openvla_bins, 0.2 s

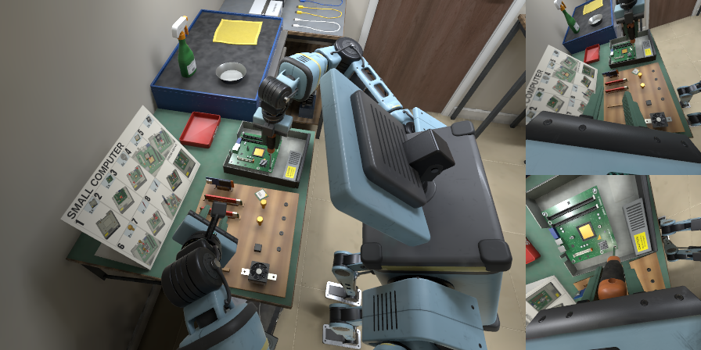R 27 -107 990, -3 57 82, 93 32 -19, 33. L -106 91 656, 0 -31 95, 81 55 18, 35. Base. Camera 911, 0 -59 -81

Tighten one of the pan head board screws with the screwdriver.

128 128 127 129 82 65 0 128 128 128 128 128 128 80 128 128 128
